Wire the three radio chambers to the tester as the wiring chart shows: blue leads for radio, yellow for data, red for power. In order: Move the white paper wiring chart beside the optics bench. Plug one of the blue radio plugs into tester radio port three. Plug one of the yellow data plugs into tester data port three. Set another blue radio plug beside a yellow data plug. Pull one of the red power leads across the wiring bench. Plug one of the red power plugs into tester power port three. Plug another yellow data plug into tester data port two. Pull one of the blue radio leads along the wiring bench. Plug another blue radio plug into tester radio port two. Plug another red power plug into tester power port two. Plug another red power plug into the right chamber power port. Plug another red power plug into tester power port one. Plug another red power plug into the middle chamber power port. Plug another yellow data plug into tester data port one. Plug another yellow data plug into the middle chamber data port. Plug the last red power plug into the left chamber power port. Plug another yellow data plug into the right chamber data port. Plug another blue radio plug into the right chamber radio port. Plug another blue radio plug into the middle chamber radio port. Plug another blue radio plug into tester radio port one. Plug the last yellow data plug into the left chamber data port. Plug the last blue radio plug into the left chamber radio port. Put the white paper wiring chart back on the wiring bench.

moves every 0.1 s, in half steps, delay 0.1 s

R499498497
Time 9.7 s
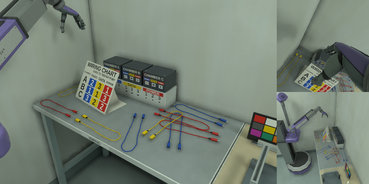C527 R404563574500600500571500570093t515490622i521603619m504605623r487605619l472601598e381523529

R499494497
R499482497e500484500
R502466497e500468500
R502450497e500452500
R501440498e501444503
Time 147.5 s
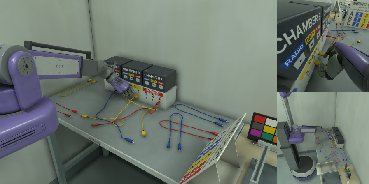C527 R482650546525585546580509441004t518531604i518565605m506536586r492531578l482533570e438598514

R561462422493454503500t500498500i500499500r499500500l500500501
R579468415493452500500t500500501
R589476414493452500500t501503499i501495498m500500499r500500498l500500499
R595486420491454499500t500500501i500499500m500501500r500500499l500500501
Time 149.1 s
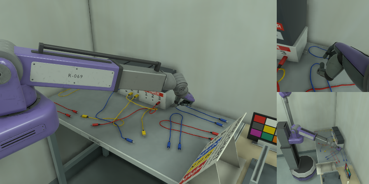C527 R551653503477596518576506565002t518532604i518563604m506537587r491531578l481532570e522597463

R520524494496474495500
R508514495498484496500
R501508498499490497500
R500502500
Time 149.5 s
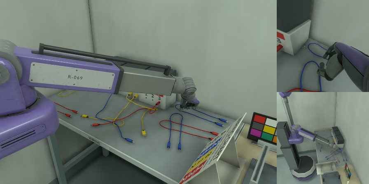C527 R554657503477596514567505574002t518532604i518563604m506537587r491531578l481532570e527600463

R500500500
hold
hold
R489516507500512500500
R476534516500520500500
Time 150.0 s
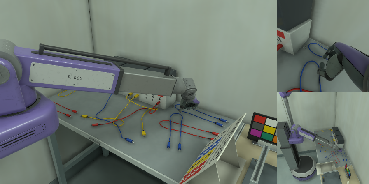C527 R554657503478596514567505574002t518532604i518563604m506537587r491531578l481532570e527601463

R475544517500518500500
R483538513
R493528507
R496520502
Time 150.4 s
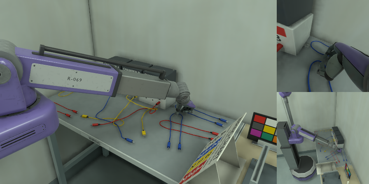C527 R550665506479596516574505568002t518532604i518563604m506537587r491531578l481532570e522607466

R498512499
R499508497
hold
hold
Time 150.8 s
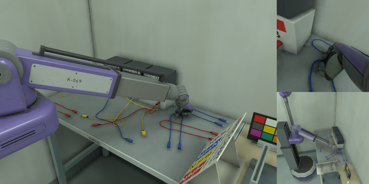C527 R550667506479596516574505568002t518533604i518563603m506537587r491531578l481532570e522609466

Rt500502500i500500501
Rt500505500i501496501
hold
Ri500496500
R498502499i500496499
R498494499t499502500i500496499
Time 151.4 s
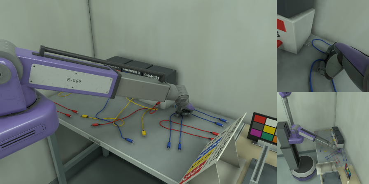C527 R550667506479596516574505568000t518537604i519558604m506537587r491531578l481532570e522609466

R498486499t500503500i501496499
R499472497t500503500i501496499
R499464494t500503500i501496499
R498462492t500503500i500496499
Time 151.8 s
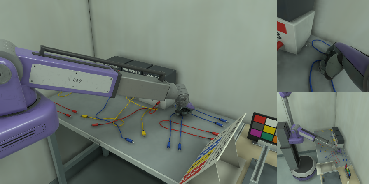C527 R550663506479596516574505568000t518540604i520553602m506537587r491531578l481532570e521605466

R496466491t500503500i499500500
R497478493
Rt500503499
Rt500500498i500498498m500499500
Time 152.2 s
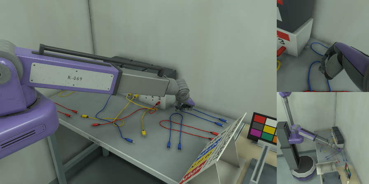C527 R549659505479596516573505568000t517541604i520553603m506537587r491531578l481532570e521602465

Rt501503496i501495496m500498497r500499497l501500498
Rt501506495i502492495m500498496r500499496l502499496
R498490496500492500500t501505496i501495497m500499497r500499497l502500497
R497478493498480499500t501500500i500502500m500501500r500500499l501500500
R493462484498462499500t500494501i499509503m500501503r500501502l500501502
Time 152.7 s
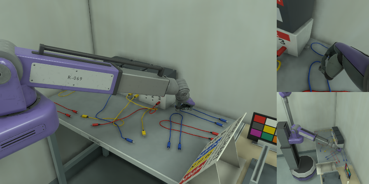C527 R549658504478597515571505570000t518541603i520551601m506535583r491530575l483531567e522600464

R489452472497444498500t499493502i498511504m500501503r500501503
R483448456497430498500t500493502l500501502
R477456446497426498500t500497500i499504501l500500502
R475466437498426499500l500500502
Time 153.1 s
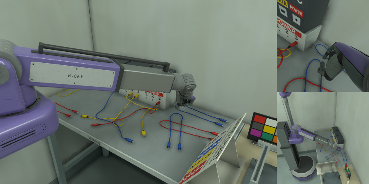C527 R547650498477597504541506591000t517534605i518562605m507536586r491531578l482532569e529592459

R473476431498426499500
R470484427498426499500
R468492423498426499500r500500499
R469498422497426501500
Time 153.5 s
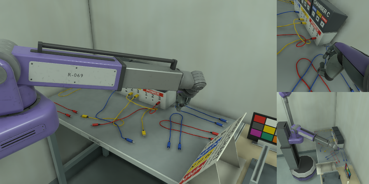C527 R541646483481598491487507599001t518533604i518563605m507536586r491531579l482532570e534589452

R469504422497426501500
R468508423496424502500
R467512425496426502500
R471518430495426504500
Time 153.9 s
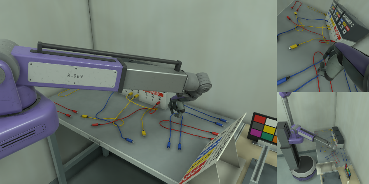C527 R535647470487598483447508584001t518533604i518563605m507536586r491532578l482532570e537590449

R472526435493426503500
R477532446492430505500
R482534458493438503500
R486532473493450503500
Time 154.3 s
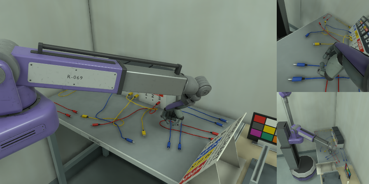C527 R531652458495597476414508551001t518533604i518563605m507536586r491532578l482532570e536596452

R491526485494462501500
R495518492496476500500
R499510494498486499500
R498504496
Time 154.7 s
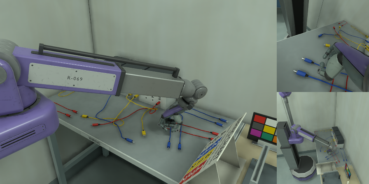C527 R530657455500596473405509530001t518533604i518563605m507536586r491532578l482532570e535599456

hold
R498500499
hold
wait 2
R501516487500498500500
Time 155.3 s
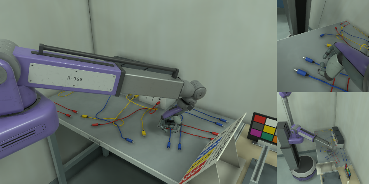C527 R530657455501596473404509528001t518533604i518563605m507536586r491532578l482532570e534600456

R502534475
R502542475
R500536486
R499528494
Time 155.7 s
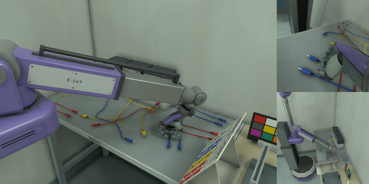C527 R530665451501596473404509527001t518533604i518563605m507536586r491532578l482532570e535606453

R497520498
R498512499
R498506499
hold
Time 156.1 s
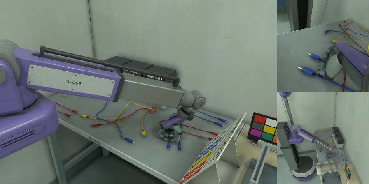C527 R529667451501596473404509527000t518533604i519561603m507536586r491532578l482532570e535608453

Rt500503500i500498501
Rt500505500i500497501
Ri500496500
Rt500503500i501496500
Rt500502500i501496500
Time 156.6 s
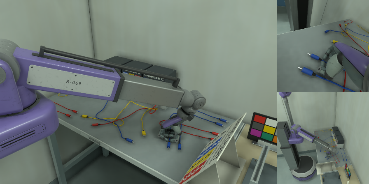C527 R529667451501596473404509527000t518538604i519558603m507536586r491532578l482532570e535608453

Rt500502500i501496499
Rt500502500i500496499
Rt500503501i500496499
R500498500i501495499
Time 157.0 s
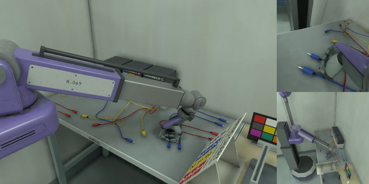C527 R530667451501596473404509527000t518539603i519554603m507536586r491532578l482532570e535608453

R500492500t500503501i501495498
R500484500t500500499i501498498
R499474502t500504497i501494495m500499498r500499497l501500499
R500466504t500506496i501493494m500498496r500499496l501499496
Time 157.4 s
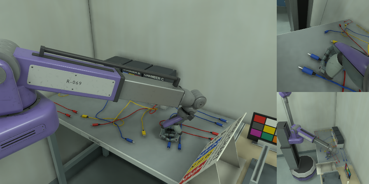C527 R530665451501596473404509527000t518539604i520553604m507536586r491532578l482532570e535606453

R500458507t500504498i500495497m500498496r500499496l502499496
R502454508m500498496r500499496l501499496
R502452508m500498496r500499496l501499496
R502460508m500499496r500499496
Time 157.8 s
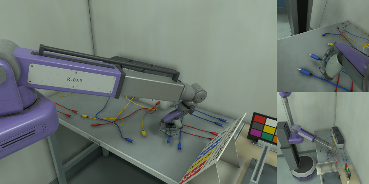C527 R530658453501596473404509527000t518539604i520553603m507534581r492530574l483531565e535599454

R501474506m500499496r500499496l501500497
R501486503m500499496r500499496
Rm500500497r500499496
Rm500500497l500501499
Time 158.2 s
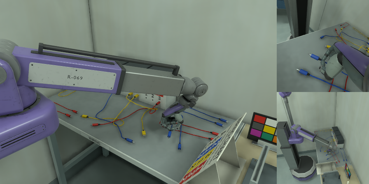C527 R530653454501596473404509527000t518539604i520553603m507532576r492529570l483530561e535596455

Rr500500497
hold
hold
Rr500501498
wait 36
R497496501
R485484509500508500500
R467470522503518499500
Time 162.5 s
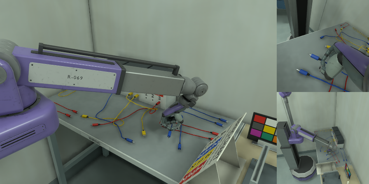C527 R530653454501596473404509528000t518539604i520553603m507533574r492530567l483531559e534595455

R445456539504530498500
R429446552507538497500r500500498
R420444563507540497500t500505497i501495496m500500498r500500497l501500500
R415450567507538497500i502494495m500500497r500500496l501500499
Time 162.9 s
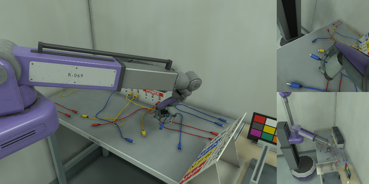C527 R519644462498597475412510547000t518539604i520553603m507533574r492530567l483531559e522586456

R413458571504538498500t501507496i502493495l501500499
R412464572504538498500m500500498
R411472574504536498500t500505498i499495497m500500501
R410480576504536498500t501504498m500500503r499500500l500500503
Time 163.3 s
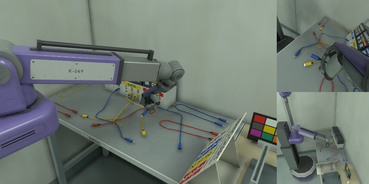C527 R503637476494597478427511567000t517540604i520553603m507533571r492529565l483531557e505579461

R409484577503536499500t501505497i501495496r499500501
R409488577503536499500t500506496i500494495
R408490579503536499500i500493495r500500499
R409494577502536501500t501507496i501493495m500500499r500500498l501500500
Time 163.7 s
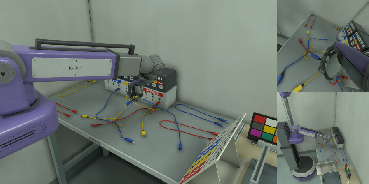C527 R483634494490598481447511584000t518540604i521553603m507533574r492529567l483531559e486577468

R409498577502536501500t501508496i501492495m500500498r500500497
R409500577501536503500t500507496i500494495l501500499
R409504577501536503500t501505497i501495496l501500501
R411506579501538503500t501506497i501494496m500500501r500500499
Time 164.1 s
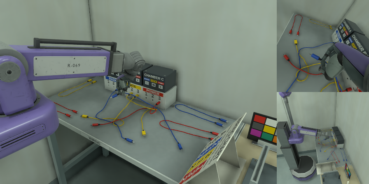C527 R468633507486597483465512593000t517540604i520552603m507533572r492529566l483531558e469576475

R411510579501538503500
R410512576501540503500t501507496i501493495r500500498
R411516574502540504500t501508495m500500499l501500500
R409522573503542502500i502492494m500500498
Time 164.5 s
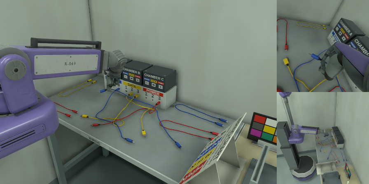C527 R449636524479597487493512599000t517540604i520552603m507532573r492529566l483531558e451578484

R410528571503544502500r499500497l500500499
R415530567503542502500m500500498
R442522544503528502500
Rr500500498
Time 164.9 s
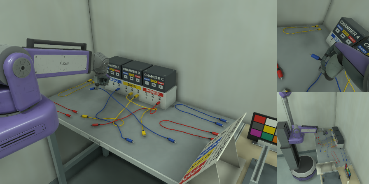C527 R434641536476597493517512598000t517540604i520552603m507533571r492529564l483531557e435583491

R497500501502504501500
Rt501506497i501494496l501500500
Rt501503498i501496497r500500499l501500501
Rm500500502r500501500l501500502
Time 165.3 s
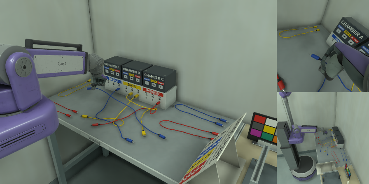C527 R433642538475597494520511597000t517540604i520553603m507533570r492529564l483531556e434583491

Rl501500503
Rm500500503r499501501
hold
Rl501500502
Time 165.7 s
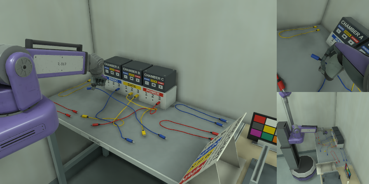C527 R433642538475597494520511597000t517539604i520552603m507532573r492530566l483531559e434583491

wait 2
R470518521502520501500
R439538544502540501500
R422558557503554502500t501505498
R428562551504556500500
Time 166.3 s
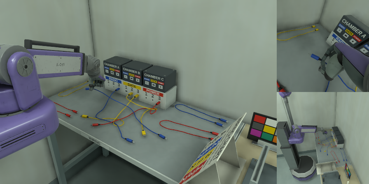C527 R426647543474597499535511593000t517539604i520552603m507532573r492530567l483531559e423589495

R447558535506550501500m500501501r500500499l501500502
R466550521504540500500m500501502r500499500
R487546506502524501500m500501502r500500501l501500503
R499542497m500500503r500500501
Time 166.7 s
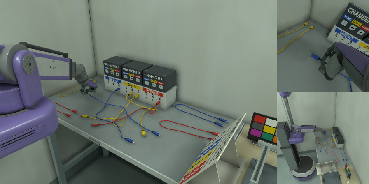C527 R417659550475596509563509577000t517539604i520553603m507533575r492529568l483531560e412598499

R508540491m500500502
R511534490t501504498m500500501
R509524494t501501499i500500499m500501502r499500501l500500502
R505512496t500495500i499507501m499502507r499500504l500500504
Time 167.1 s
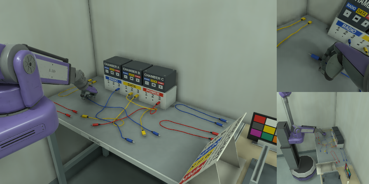C527 R418665549475596509563509577000t517539604i520553603m507533577r492529569l483530561e413604499

Rt500492501i498512502m499501504r499501507l499502508
Rt500492502i498511502m500501503r500502507
Rm500501503r500501503l500502505
Rt500498500r500501501
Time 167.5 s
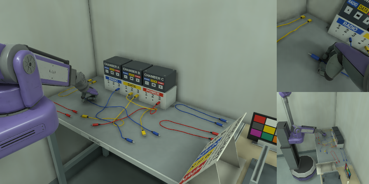C527 R418666549475596509563509577003t517531605i518564605m507535582r491531577l482532569e413605499

R501492498t500499499m500501503
R502486497m500501503
R505474496
R506464494
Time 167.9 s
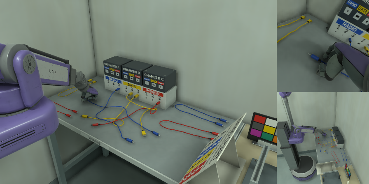C527 R419664549475596509563509577006t517530604i518566605m506536587r491532578l482532570e413603498

R510456492
R511460490
R510470492
R506482494
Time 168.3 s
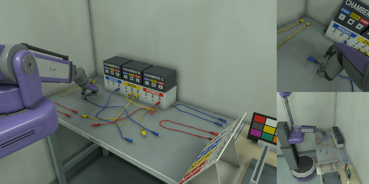C527 R420658547475596509563509577006t517530604i518566605m506536587r491532578l482532570e414596496

hold
hold
hold
R503488495501514498500
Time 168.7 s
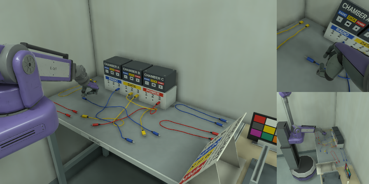C527 R421656547475596509563509577006t517530604i518566605m506536587r491532578l482532570e415596496

R508474491499530497500i500499500
R521462482499550497500
R532456475498564496500
R546458465496572495500
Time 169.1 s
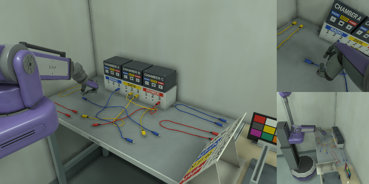C527 R423651545478597514579509561006t517530604i518565605m506536587r491532578l482532570e410591495

R553462457496574495500
R561472451496574495500
R570476445496574495500
R576482439497572498500
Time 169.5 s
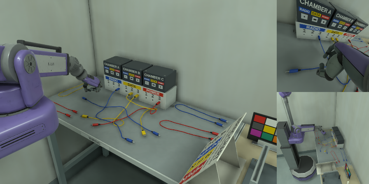C527 R434645537489597520598508516006t517530604i518565605m506536587r491532578l482532570e410586496

R579486431497572498500
R583490424497570498500
R584492423498568496500
R588494420499568497500
